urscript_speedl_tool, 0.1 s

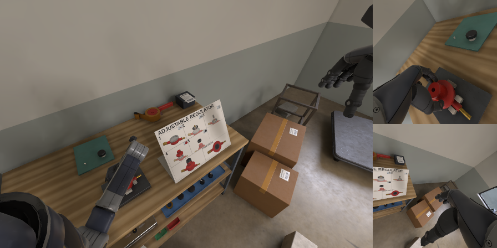R 344 203 302, 0 100 0, 21 0 98, 96, tips 15 -12 123, 21 106 124, 4 106 125, -13 107 122, -28 104 102. L -302 691 342, 0 100 0, 98 0 19, 48, tips 15 -15 124, 24 -78 125, 6 -78 125, -10 -40 66, -21 -39 60. Base. Head 12 44. Camera 779, 0 70 72, 100 0 0

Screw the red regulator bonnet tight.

speedl(in_tool([0.000, 0.000, 0.000, 0.00, 0.00, 0.00]), a=5) # right
rq_move(0) # right
set_thumb([0.000, 0.000, 0.000]) # right
set_index([0.000, 0.000, 0.000]) # right
set_middle([0.000, 0.000, 0.000]) # right
set_ring([0.000, 0.000, 0.000]) # right
set_little([0.000, 0.000, 0.000]) # right
speedl(in_tool([0.000, 0.000, 0.000, 0.00, 0.00, 0.00]), a=5) # left
rq_move(153) # left
set_thumb([0.000, 0.000, 0.000]) # left
set_index([0.000, 0.000, 0.000]) # left
set_middle([0.000, 0.000, 0.000]) # left
set_ring([0.000, 0.000, 0.000]) # left
set_little([0.000, 0.000, 0.000]) # left
set_base([0.000, 0.000, 0.00])
set_head([0.00, 0.00])
